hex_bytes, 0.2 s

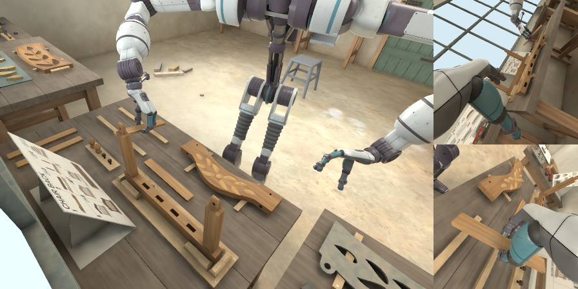R -293 647 862, -27 96 -11, 77 14 -62, 30, tips 21 31 153, 33 82 154, 8 82 154. L 502 659 618, -56 64 -52, 80 58 -16, 119, tips 21 14 152, 33 -129 154, 9 -130 154. Base. Camera 1465, 5 65 76, 100 -7 0

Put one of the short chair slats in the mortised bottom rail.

7408EE73786264E7F7DF1800800800800800800800800800800800800800800800000800800800800800800800800800800800800
